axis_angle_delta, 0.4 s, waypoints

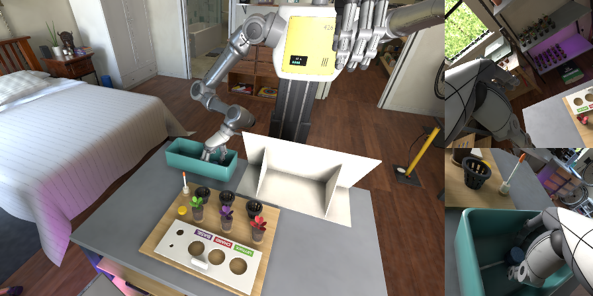R 423 -340 36, 0 0 -100, 58 -82 0, 36, tips 14 25 134, 26 77 135, 7 77 135, -11 45 65. L 674 -34 574, 0 0 -100, -100 0 0, 104, tips 9 10 133, 25 -112 135, 6 -113 135, -11 -113 131. Base. Camera 1154 -154 681, -78 -17 -60, -21 98 0

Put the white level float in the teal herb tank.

right position: 0.4 -0.2 4.2; rotation: 0.04 0.00 1.00 1.7; gripper: 3.2; thumb: 0.0 0.3 0.0; index: 0.0 -0.2 0.0; middle: 0.0 -0.2 0.0; ring: 0.0 -0.1 0.7
left position: 0.0 0.0 0.0; rotation: 0.55 -0.84 -0.07 0.1
base: 0.0 0.0 0.0
